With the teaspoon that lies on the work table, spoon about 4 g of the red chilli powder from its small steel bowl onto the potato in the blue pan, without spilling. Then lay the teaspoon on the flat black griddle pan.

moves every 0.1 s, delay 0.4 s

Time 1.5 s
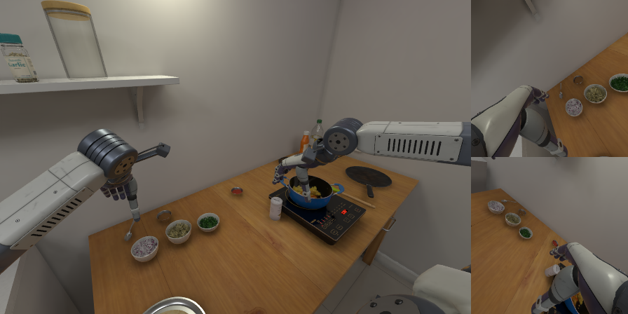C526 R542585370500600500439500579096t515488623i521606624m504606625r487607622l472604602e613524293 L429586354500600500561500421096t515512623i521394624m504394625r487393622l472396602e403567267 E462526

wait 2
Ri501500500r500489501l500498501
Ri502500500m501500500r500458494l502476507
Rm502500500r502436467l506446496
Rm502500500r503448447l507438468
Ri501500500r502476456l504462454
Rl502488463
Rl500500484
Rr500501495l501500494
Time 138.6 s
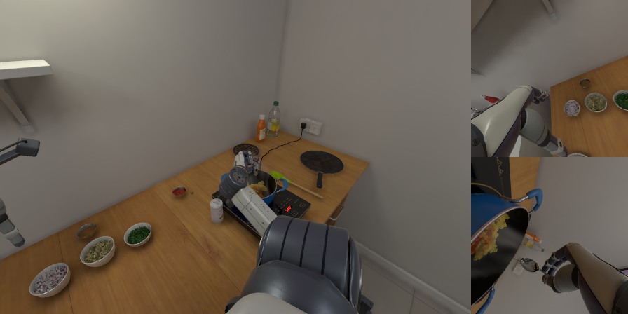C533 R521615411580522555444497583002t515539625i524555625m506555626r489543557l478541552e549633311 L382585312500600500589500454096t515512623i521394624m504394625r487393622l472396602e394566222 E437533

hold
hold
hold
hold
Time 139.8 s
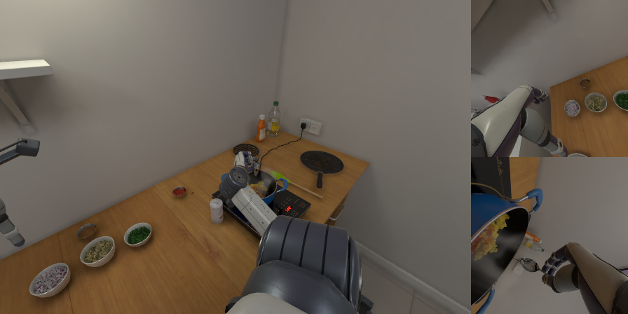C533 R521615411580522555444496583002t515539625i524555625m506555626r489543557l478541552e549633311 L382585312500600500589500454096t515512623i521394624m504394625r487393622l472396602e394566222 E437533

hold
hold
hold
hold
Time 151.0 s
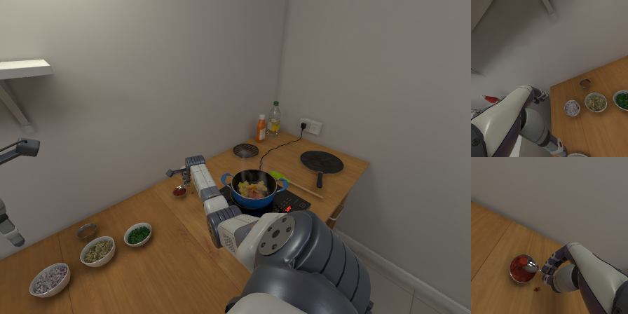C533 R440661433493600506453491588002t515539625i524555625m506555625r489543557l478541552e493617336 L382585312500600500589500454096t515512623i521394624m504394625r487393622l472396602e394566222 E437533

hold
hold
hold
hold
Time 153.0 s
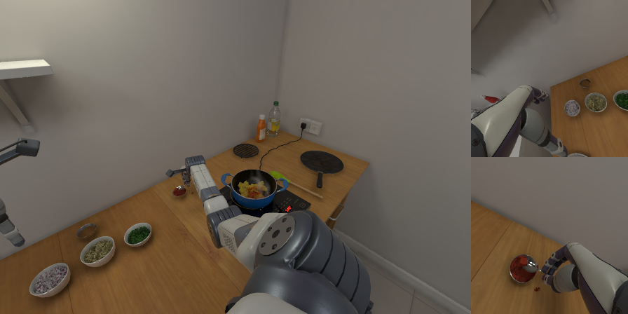C533 R440661433493600506453491588002t515539625i524555625m506555625r489543557l478541552e493617336 L382585312500600500589500454096t515512623i521394624m504394625r487393622l472396602e394566222 E437533

hold
hold
hold
hold
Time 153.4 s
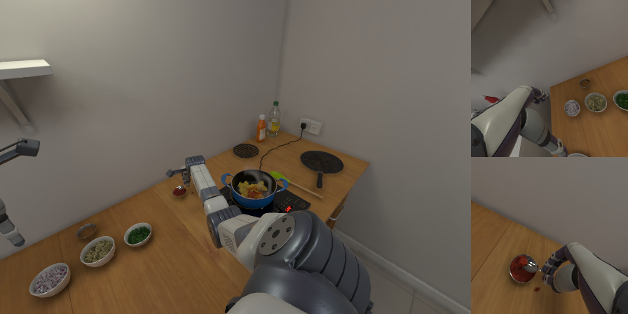C533 R440661433493600506453491588002t515539625i524555625m506555625r489543557l478541552e493617336 L382585312500600500589500454096t515512623i521394624m504394625r487393622l472396602e394566222 E437533

hold
hold
hold
hold
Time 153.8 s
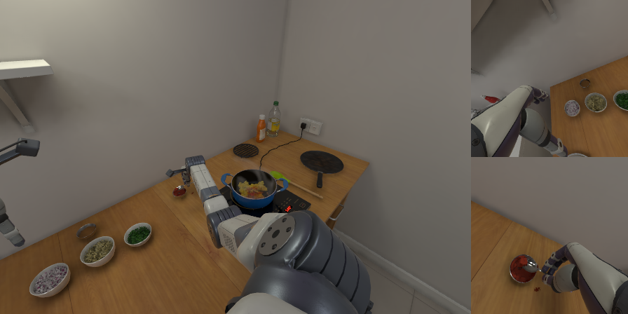C533 R440661433493600506453491588002t515539625i524555625m506555625r489543557l478541552e493617336 L382585312500600500589500454096t515512623i521394624m504394625r487393622l472396602e394566222 E437533

hold
hold
hold
hold
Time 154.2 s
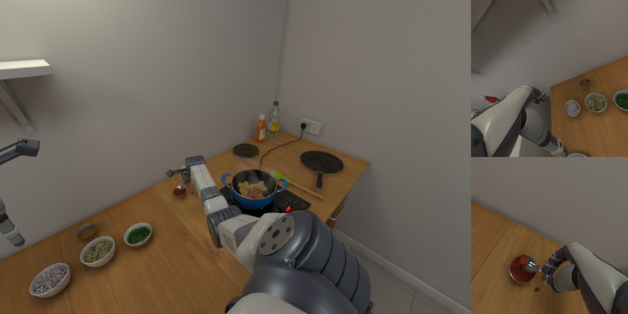C533 R440661433493600506453491588002t515539625i524555625m506555625r489543557l478541552e493617336 L382585312500600500589500454096t515512623i521394624m504394625r487393622l472396602e394566222 E437533

hold
hold
hold
hold
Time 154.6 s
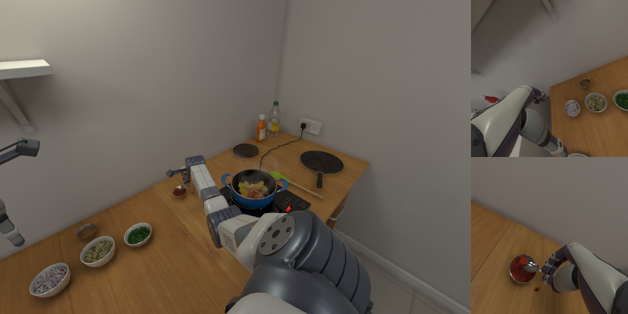C533 R440661433493600506453491588002t515539625i524555625m506555625r489543557l478541552e493617336 L382585312500600500589500454096t515512623i521394624m504394625r487393622l472396602e394566222 E437533

hold
hold
hold
hold
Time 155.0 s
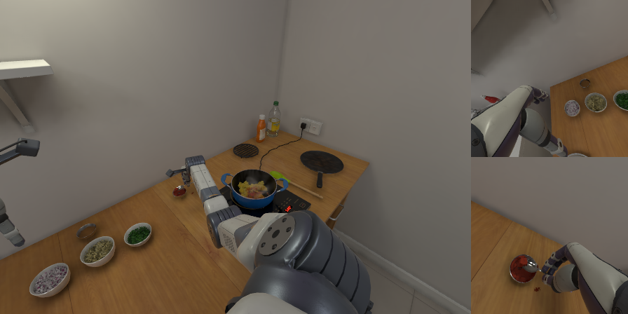C533 R440661433493600506453491588002t515539625i524555625m506555625r489543557l478541552e493617336 L382585312500600500589500454096t515512623i521394624m504394625r487393622l472396602e394566222 E437533

hold
hold
hold
hold
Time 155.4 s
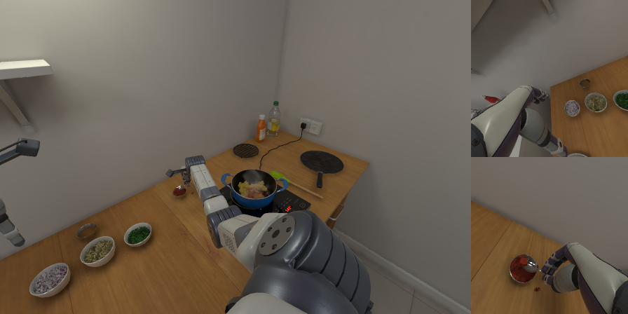C533 R440661433493600506453491588002t515539625i524555625m506555625r489543557l478541552e493617336 L382585312500600500589500454096t515512623i521394624m504394625r487393622l472396602e394566222 E437533

hold
hold
hold
R505490499
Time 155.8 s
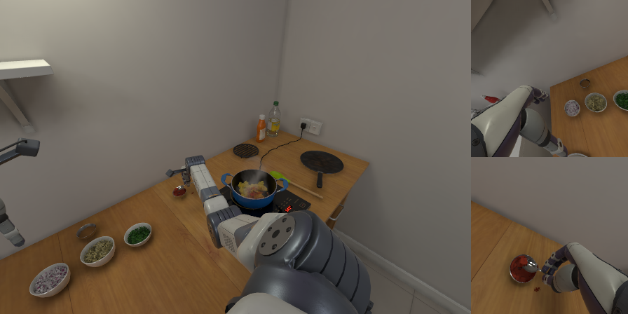C533 R440661433493600506453491588002t515539625i524555625m506555625r489543557l478541552e493617336 L382585312500600500589500454096t515512623i521394624m504394625r487393622l472396602e394566222 E437533

R511479498
R518468498
R523462497
R531462496
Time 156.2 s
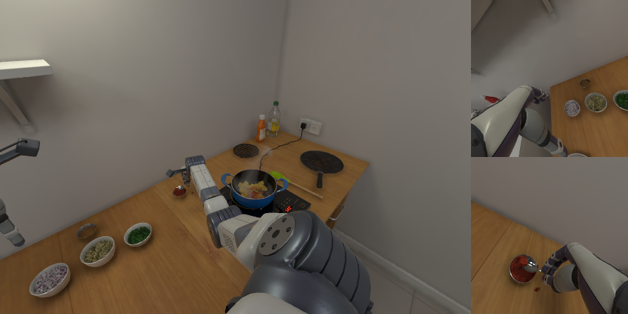C533 R440661433493600506453491588002t515539625i524555625m506555625r489543557l478541552e493617336 L382585312500600500589500454096t515512623i521394624m504394625r487393622l472396602e394566222 E437533

R538466495500500499500
R544472495501500497500
R547475494502500496500
R549477493502500496500
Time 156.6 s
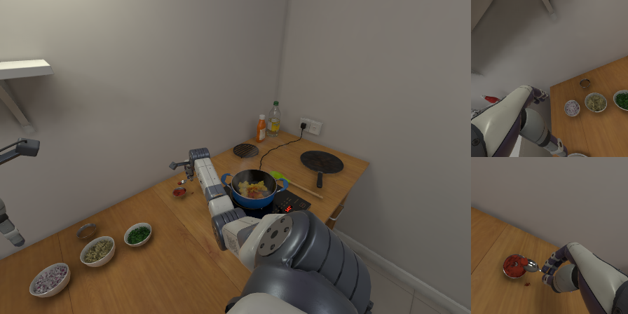C533 R448647432493600507453491588002t515539625i524555625m506555625r489543557l478541552e499620336 L382585312500600500589500454096t515512623i521394624m504394625r487393622l472396602e394566222 E437533

R549478493501500496500
R549478493501499495500
R549478493502499495500
R548480493503500493500
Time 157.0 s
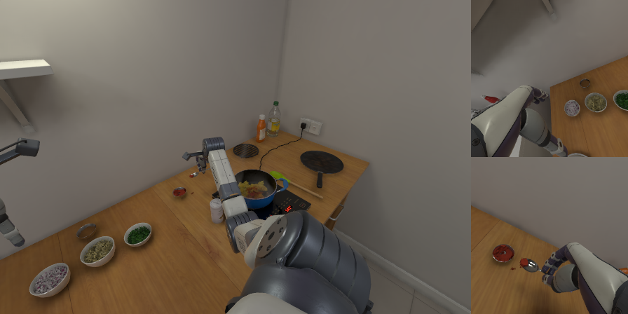C533 R466635429497600509453490588002t515539625i524555625m506555625r489543557l478541552e510623335 L382585312500600500589500454096t515512623i521394624m504394625r487393622l472396602e394566222 E437533

R547483492504500492500e524503497
R547486491506500489500
R545490491507500487500
R544492490508500485500
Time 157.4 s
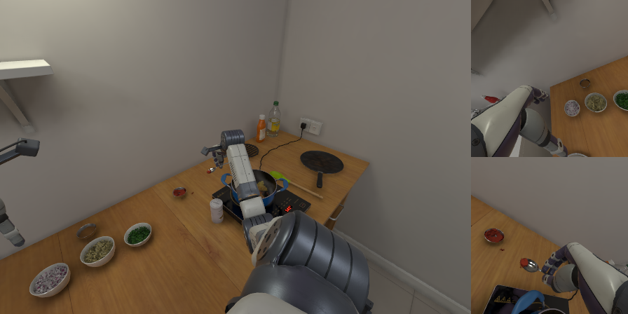C533 R487626426503599513452491587002t515539625i524555625m506555625r489543557l478541552e522624335 L382585312500600500589500454096t515512623i521394624m504394625r487393622l472396602e394566222 E437533

R542494490508500484500
R540496490509500484500
R538497490509500484500
R530497490509500484500
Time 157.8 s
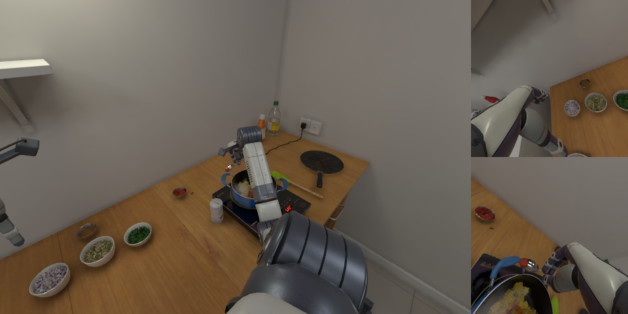C533 R507620423520596522450491586002t515539625i524555625m506555625r489543557l478541552e533626331 L382585312500600500589500454096t515512623i521394624m504394625r487393622l472396602e394566222 E437533

R519497491508501484500
R508498492509501484500
R500498494509500484500
R495499494509500484500
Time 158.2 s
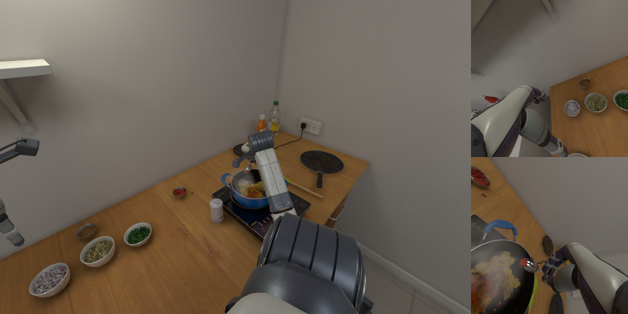C533 R524618419541585534448491585002t515539625i524555625m506555625r489543557l478541552e544629324 L382585312500600500589500454096t515512623i521394624m504394625r487393622l472396602e394566222 E437533

R493499494509500484500
R492500494509500484500
R490500494509500484500
R490501494509500484500
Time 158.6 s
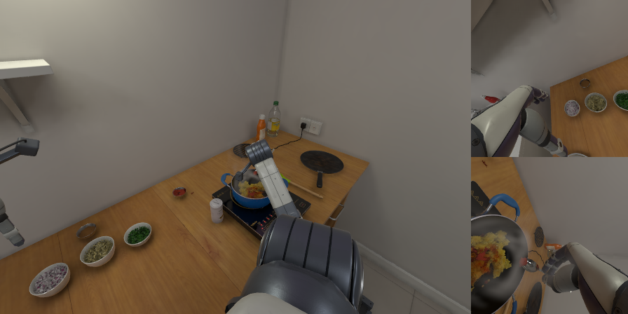C533 R528616416559568543447493584002t515539625i524555625m506555625r489543557l478541552e549630318 L382585312500600500589500454096t515512623i521394624m504394625r487393622l472396602e394566222 E437533

R489502495509500484500
R490503494509500484500
R491503495508500485500
R494503497505500491500
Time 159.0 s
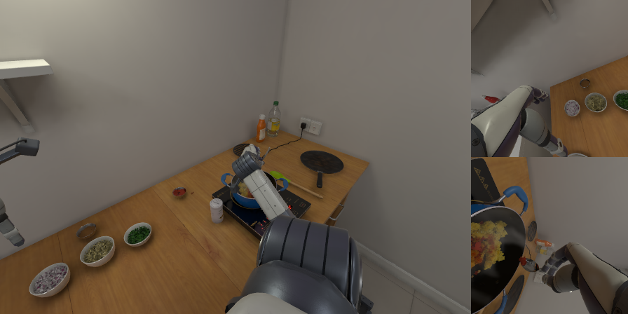C533 R525615414573546551445495583002t515539625i524555625m506555625r489543557l478541552e551631315 L382585312500600500589500454096t515512623i521394624m504394625r487393622l472396602e394566222 E437533

hold
hold
hold
hold
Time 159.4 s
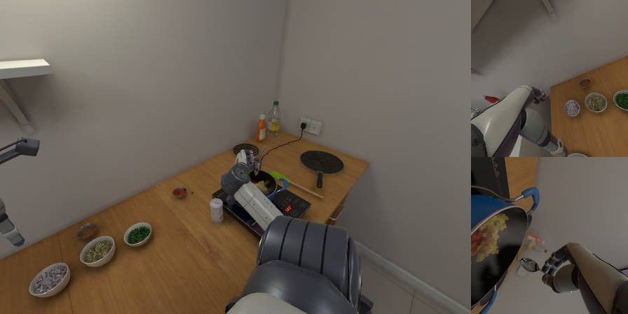C533 R521615412580523555444497583002t515539625i524555625m506555625r489543557l478541552e552631313 L382585312500600500589500454096t515512623i521394624m504394625r487393622l472396602e394566222 E437533

hold
hold
hold
hold
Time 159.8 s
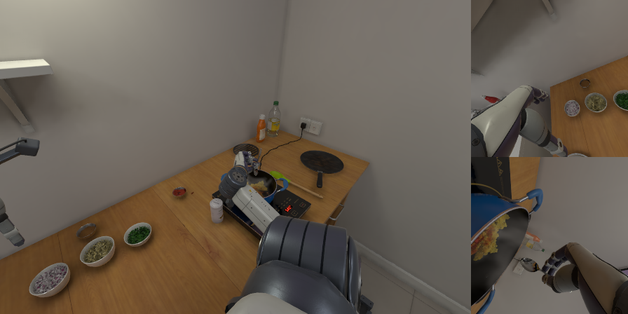C533 R521615412580522555444497583002t515539625i524555625m506555625r489543557l478541552e552631313 L382585312500600500589500454096t515512623i521394624m504394625r487393622l472396602e394566222 E437533

hold
hold
hold
hold
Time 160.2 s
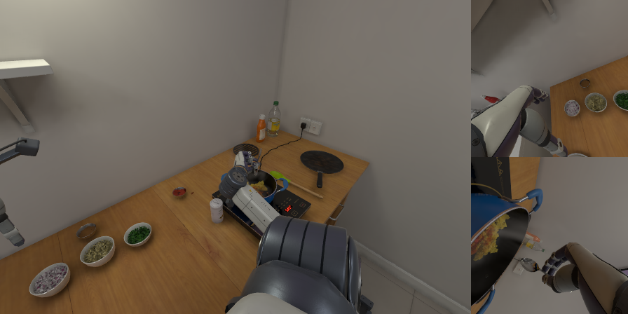C533 R521615412580522555444497583002t515539625i524555625m506555625r489543557l478541552e552631313 L382585312500600500589500454096t515512623i521394624m504394625r487393622l472396602e394566222 E437533

hold
hold
hold
hold
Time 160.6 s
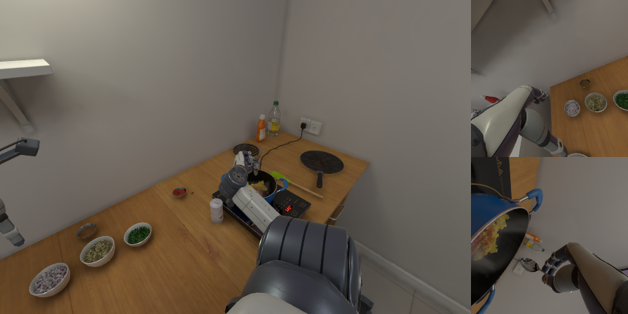C533 R521615412580522555444497583002t515539625i524555625m506555625r489543557l478541552e552631313 L382585312500600500589500454096t515512623i521394624m504394625r487393622l472396602e394566222 E437533

hold
hold
hold
hold
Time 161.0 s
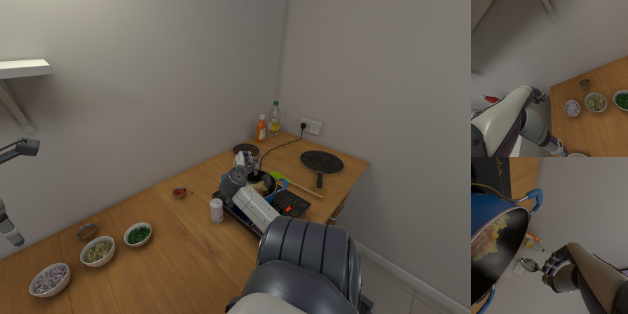C533 R521615412580522555444497583002t515539625i524555625m506555625r489543557l478541552e552631313 L382585312500600500589500454096t515512623i521394624m504394625r487393622l472396602e394566222 E437533

hold
hold
hold
hold
